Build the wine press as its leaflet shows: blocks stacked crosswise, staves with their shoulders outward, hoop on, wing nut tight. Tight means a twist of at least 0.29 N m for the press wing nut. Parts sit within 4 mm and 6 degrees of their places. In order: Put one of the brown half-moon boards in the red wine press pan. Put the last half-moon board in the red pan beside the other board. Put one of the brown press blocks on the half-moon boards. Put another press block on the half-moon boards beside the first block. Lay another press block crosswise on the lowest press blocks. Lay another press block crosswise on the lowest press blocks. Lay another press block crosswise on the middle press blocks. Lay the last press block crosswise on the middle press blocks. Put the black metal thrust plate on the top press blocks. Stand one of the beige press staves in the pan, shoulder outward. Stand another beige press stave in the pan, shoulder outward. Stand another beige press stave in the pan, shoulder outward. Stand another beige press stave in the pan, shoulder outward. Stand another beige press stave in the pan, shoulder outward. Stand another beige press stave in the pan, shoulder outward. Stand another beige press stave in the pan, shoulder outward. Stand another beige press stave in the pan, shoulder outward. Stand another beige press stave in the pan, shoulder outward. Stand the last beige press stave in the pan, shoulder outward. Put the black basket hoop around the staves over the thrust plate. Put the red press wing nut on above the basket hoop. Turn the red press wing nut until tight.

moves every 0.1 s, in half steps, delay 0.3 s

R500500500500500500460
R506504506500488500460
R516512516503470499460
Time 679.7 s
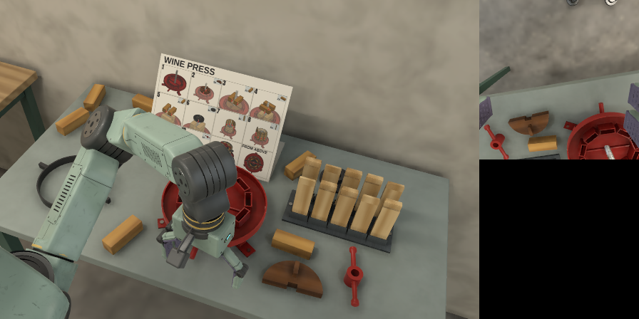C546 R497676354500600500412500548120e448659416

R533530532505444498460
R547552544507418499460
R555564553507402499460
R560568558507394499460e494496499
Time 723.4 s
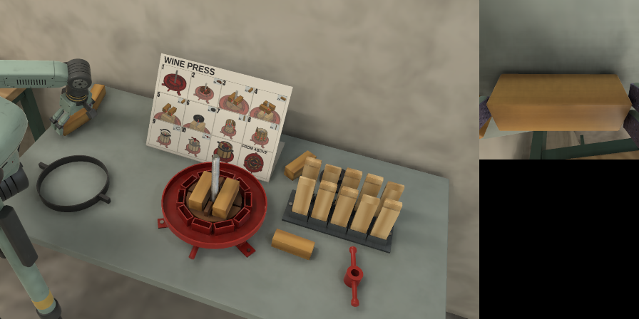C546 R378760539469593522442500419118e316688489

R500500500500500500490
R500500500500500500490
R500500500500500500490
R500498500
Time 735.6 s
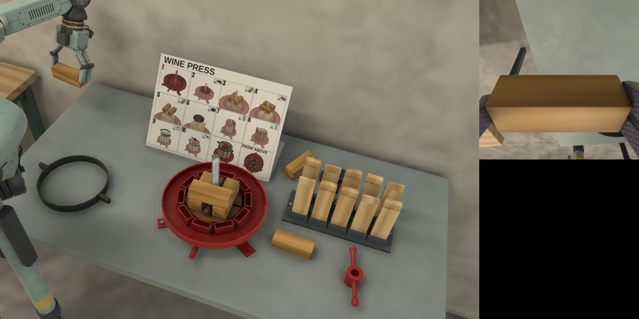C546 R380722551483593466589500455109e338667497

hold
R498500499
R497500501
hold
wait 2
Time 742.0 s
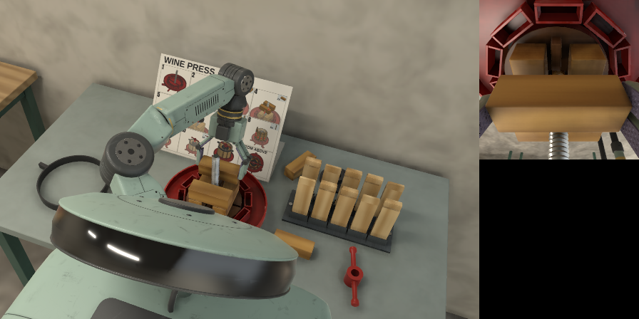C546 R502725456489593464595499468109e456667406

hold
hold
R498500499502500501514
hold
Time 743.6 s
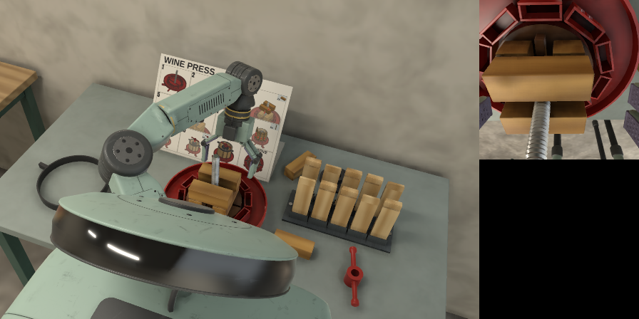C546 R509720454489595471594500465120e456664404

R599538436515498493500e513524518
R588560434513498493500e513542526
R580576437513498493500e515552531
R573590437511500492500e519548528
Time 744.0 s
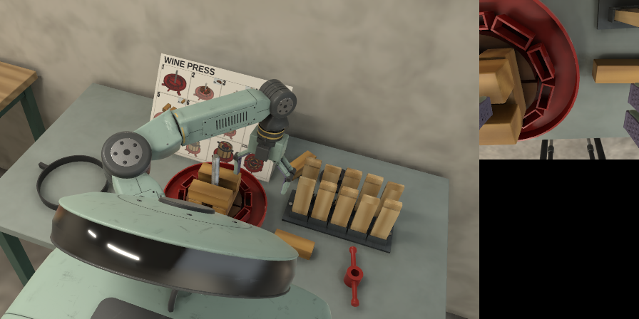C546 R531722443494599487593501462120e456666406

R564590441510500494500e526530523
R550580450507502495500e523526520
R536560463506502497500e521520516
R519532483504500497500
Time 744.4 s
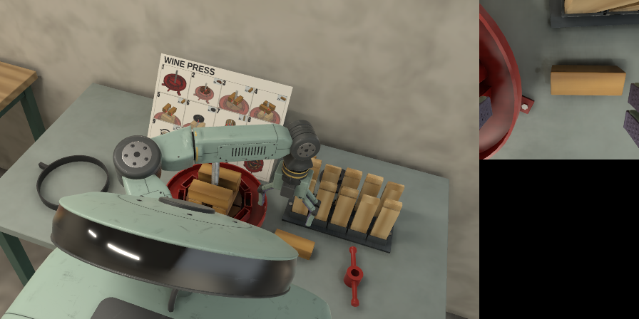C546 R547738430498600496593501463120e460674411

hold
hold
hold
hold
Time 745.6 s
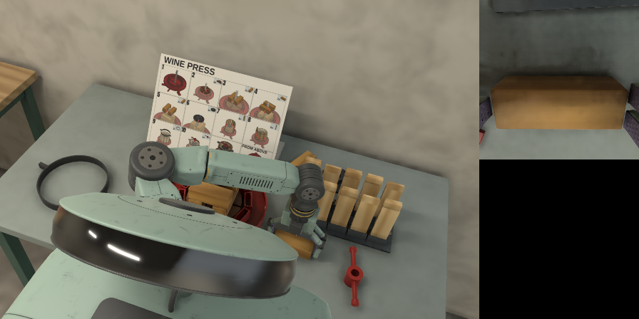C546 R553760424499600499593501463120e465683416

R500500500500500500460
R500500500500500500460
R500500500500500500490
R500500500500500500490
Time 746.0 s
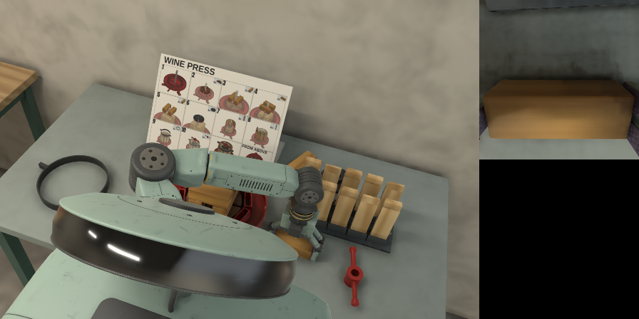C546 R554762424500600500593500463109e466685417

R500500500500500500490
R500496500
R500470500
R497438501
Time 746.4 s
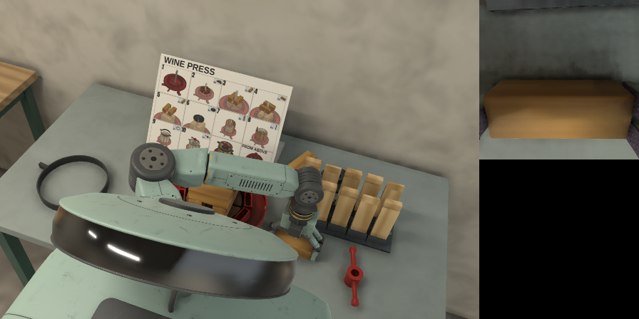C546 R554762424499600500593500463109e465685417

R495402502500502500500
R490378501500504500500
R478368499500508500500
R462372499499512502500
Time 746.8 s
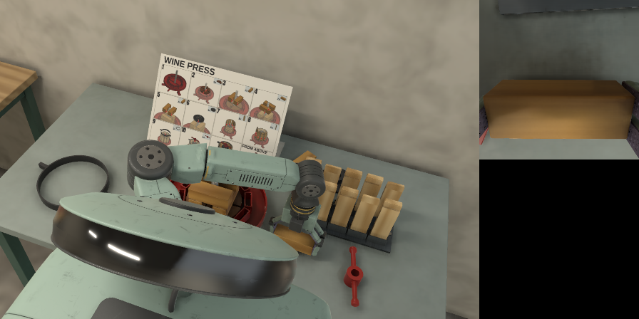C546 R553754424500600500593500463109e465681416

R439392499497520501500e449474463
R417414498497526501500e432494458
R392442498500536500500
R375462500499542502500
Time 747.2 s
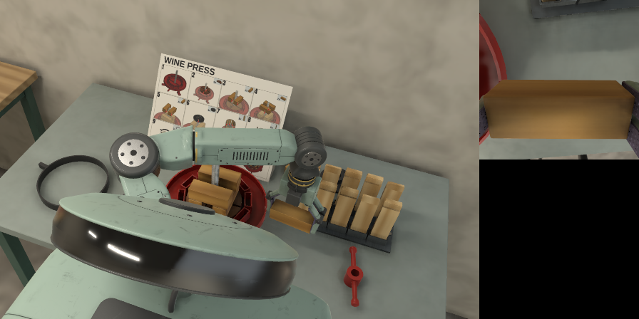C546 R547727424500600500590500456109e460670409

R367474502499548502500
R365480509499550502500e410520419
R364486519499556502500e419498406
R366492532499562502500e436498413
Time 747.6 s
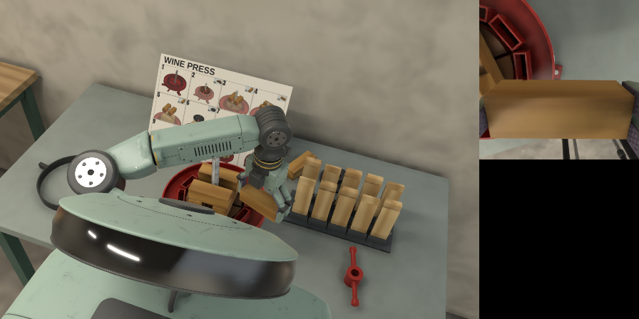C546 R525716423500600500575500434109e443672399

R382500558499568502500e459502441
R406508581499574502500e486498476
R443508596501580503500e509494512
R478508595502584501500e526510544
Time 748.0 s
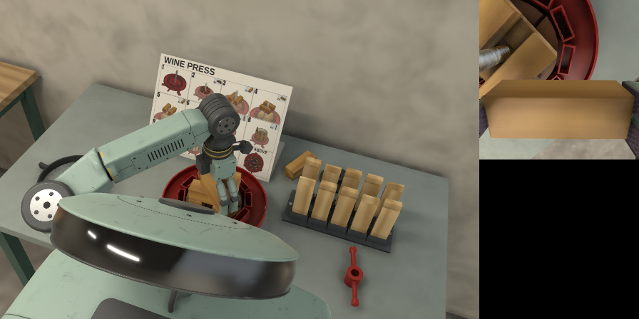C546 R498713428501600500542499409109e426674381

R509506576502574501500e532506550
R524504552502556501500e531486535
R520500527502532501500e521478516
R508500511e507488504
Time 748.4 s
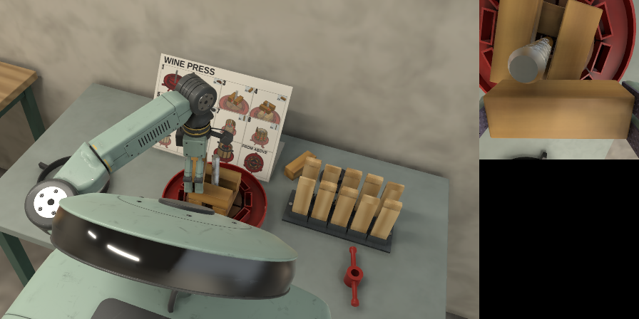C546 R488715446500600498487498401109e427675382

R501502503501502498500e499498497
hold
hold
hold
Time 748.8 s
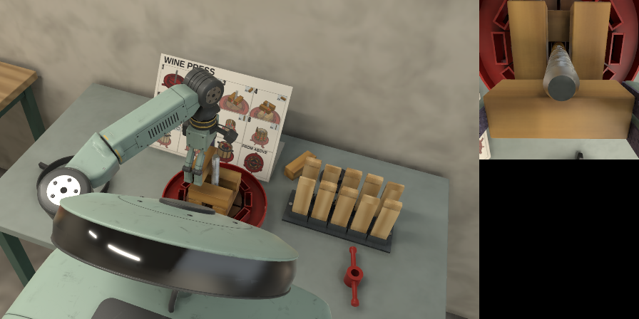C546 R491715451499600499468499405109e431673387

hold
R503512499502500501500
R504524497
R504534497503500499500
R501532498
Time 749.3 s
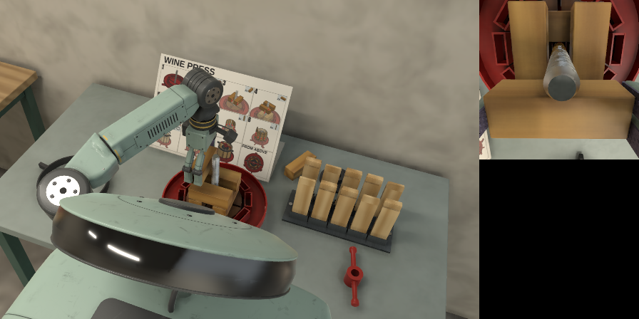C546 R491715451500600499468499405109e431673387

R500522500
R500508500
hold
hold
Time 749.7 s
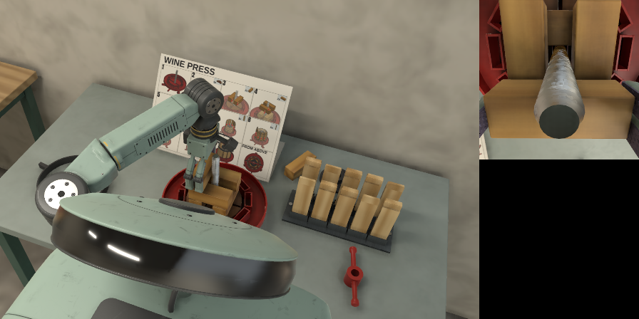C546 R491722451500600501468501405109e429676386

R500500500500500500514
hold
hold
hold
R500496500
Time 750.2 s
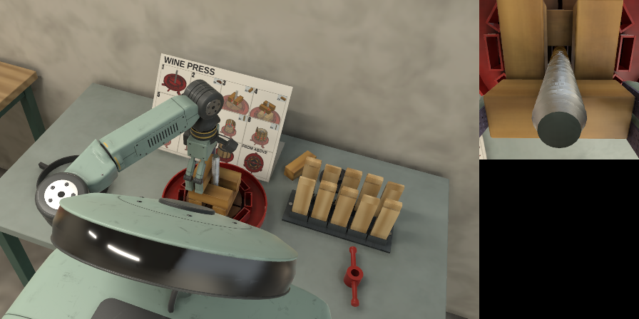C546 R491722451500600501468501405111e429676386

R500478500
R502458501
R509452500
R521458503501500503500
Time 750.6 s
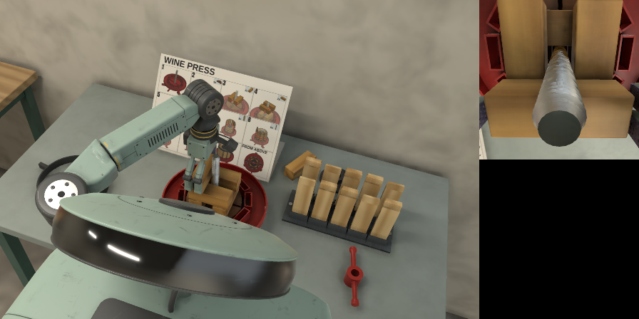C546 R491721451500600501468501405120e429676387

R553476506502498508500
R587492511502498513500
R607510525504502514500
R611524538506510515500
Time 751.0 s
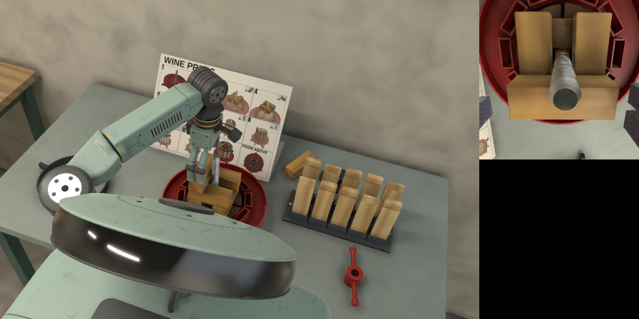C546 R494712451499600501468501405120e432672387

R607536554507520513500
R604542568507526513500
R593546576506530510500
R588548580506530510500
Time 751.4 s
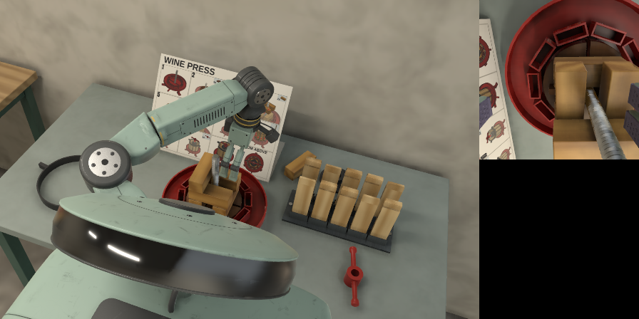C546 R516715457489599504465500406120e448667400

R587550586509530509500
R586550588510528508500
R587554582511526508500
R590556572510522510500
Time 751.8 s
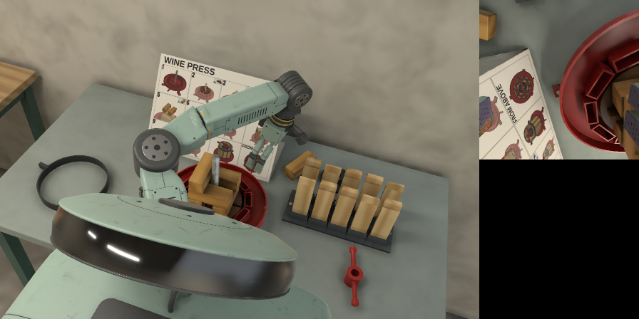C546 R535724473482598509447498415120e470671414

R598562558512520511500
R599564547513516509500
R583554532511510508500
R559540521511506506500
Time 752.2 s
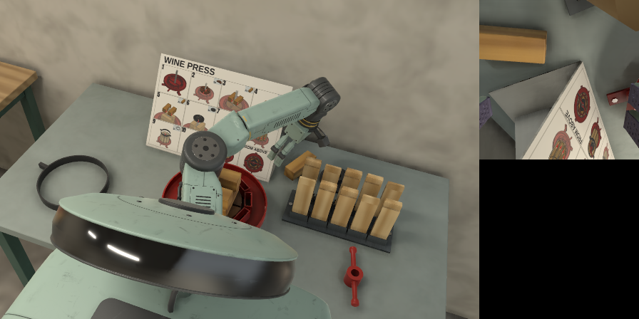C546 R553735489477596518434498425120e493678421

R533522511507504504500
hold
hold
hold
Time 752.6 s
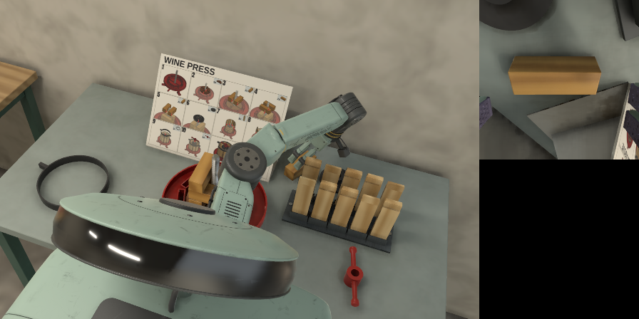C546 R569745495473593525429499430120e514686422

hold
R487512511
R477524522
R478542520
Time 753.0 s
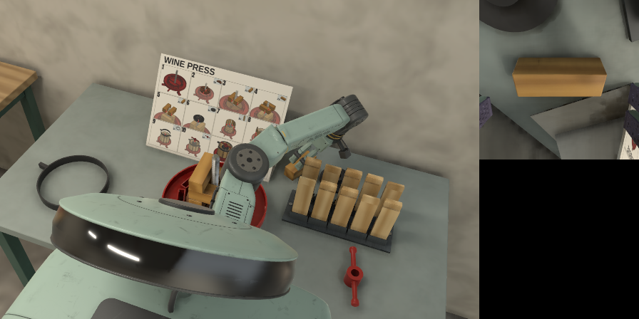C546 R569745495473593526429499430120e516687422

R491554509
R497556501
R498550499
R500532500
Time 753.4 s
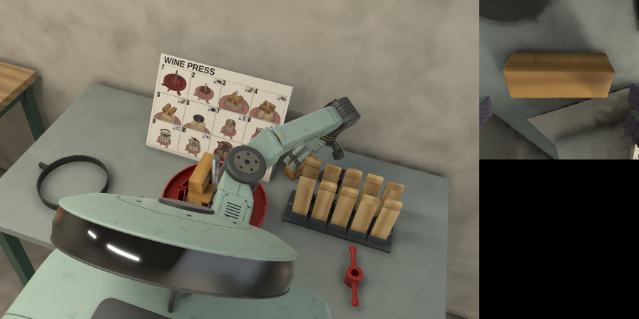C546 R566751498473593526429499430120e514689422

R500518500500500500460
R500506500500500500460
R500502500500500500460
R500500500500500500460
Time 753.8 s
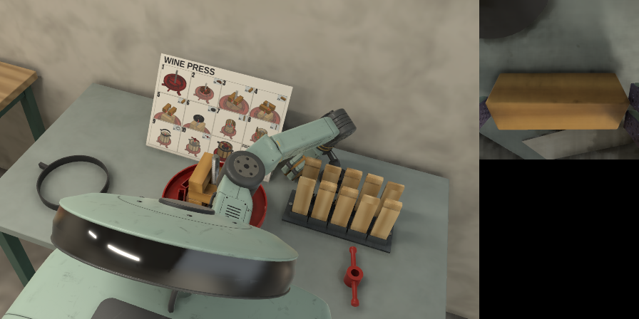C546 R565760498473593526429499430120e514694423

R500500500500500500460
R500500500500500500490
R500500500500500500490
R500500500500500500490
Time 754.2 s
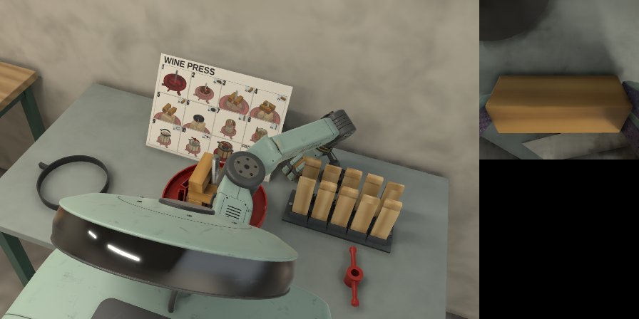C546 R565761498473593526429499430109e514694423

R500496500
R500472500
R496440498500498500500
R479410484501492498500
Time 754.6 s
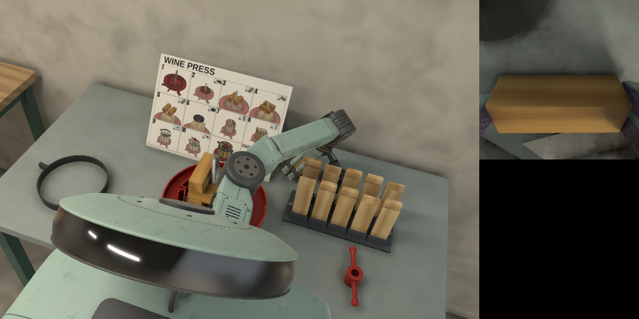C546 R565761498473593526429499430109e514694423

R458396468500486500500
R437400449500482500500
R425408434497480501500
R417420423497480501500
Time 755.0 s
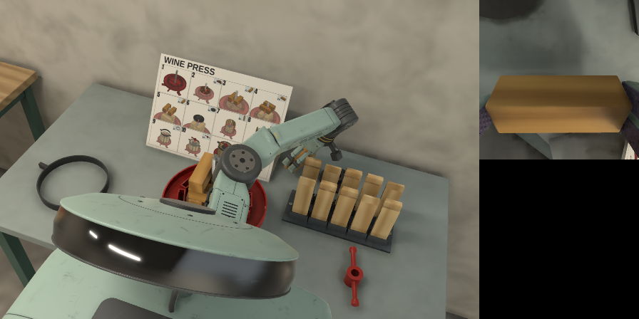C546 R563747496473593526431500428109e512689423

R417424418497482501500
R415430410497484501500
R414438407497484501500
R412452406496480503500
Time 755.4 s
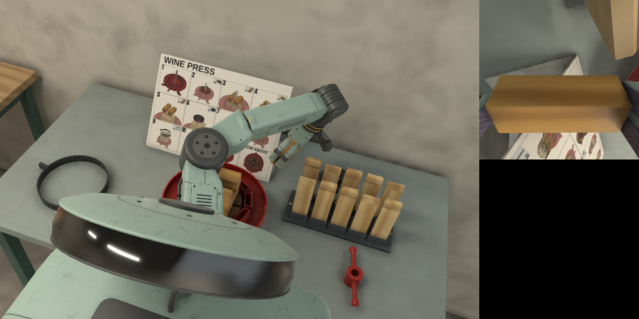C546 R548729482470593523441501419109e493675420

R408460406496478503500
R401470410497476501500e406474446
R397478414497474501500
R410488430496478500500
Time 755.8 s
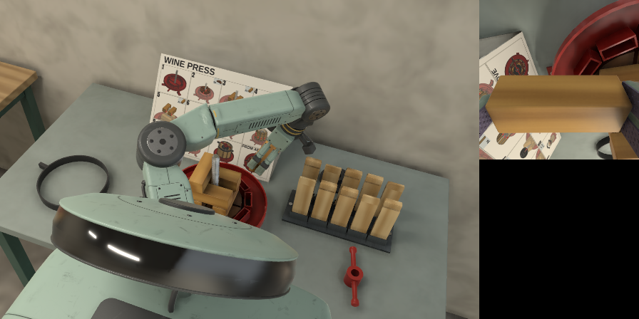C546 R530717464467592519451501413109e472663411

R431492446497482501500
R463496471497490501500
R485500490
hold
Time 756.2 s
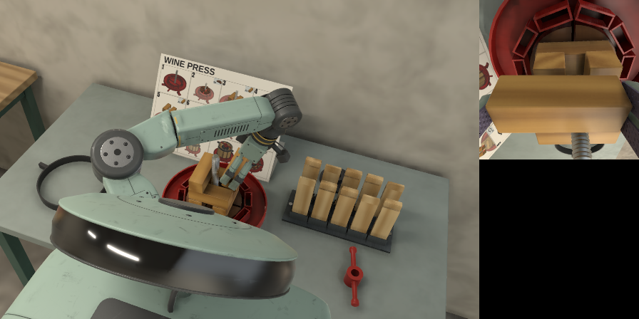C546 R511713448465593513465500406109e454658400

hold
R496512500500498500500
R493526501
R495536502
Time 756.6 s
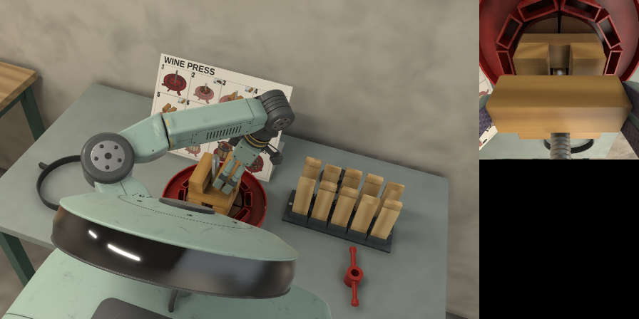C546 R508713445464593512468499405109e450658396

R498534499
R501522498
hold
hold
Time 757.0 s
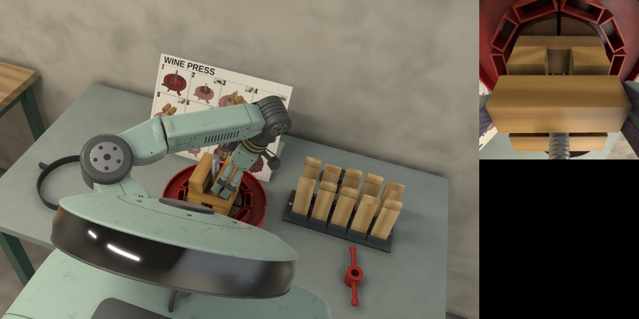C546 R507719445464593511469499405109e449660397

R500500500500500500514
hold
hold
hold
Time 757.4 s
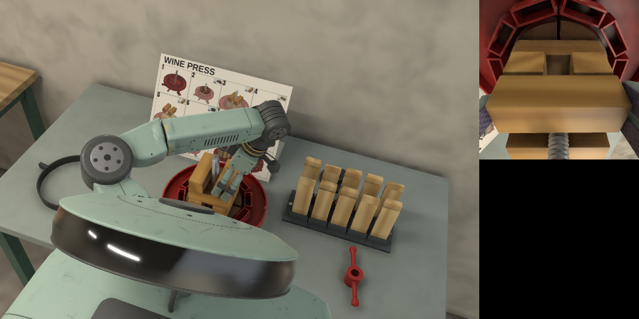C546 R507721445464593511469499405109e449661398

R500496500
R500478500
R501456503
R510448508499502497500
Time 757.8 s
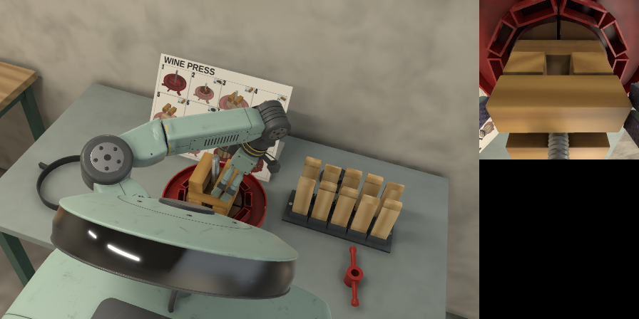C546 R507720445464593511468499405120e449661398

R525450516497504496500
R559462534496508491500
R590474552496512486460
R610486562494512485460
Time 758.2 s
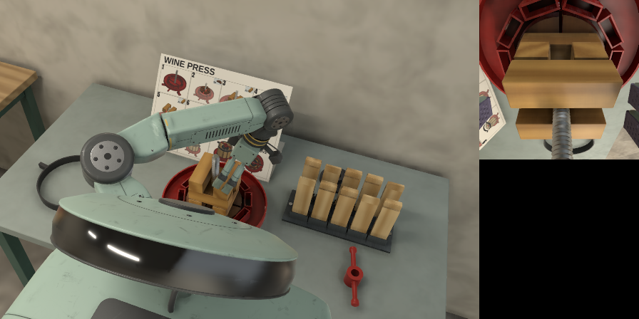C546 R509712446465593511468499405120e450658397

R616492568493512485460
R621496571493512483460
R617502569495512484460
R618510567495512484468
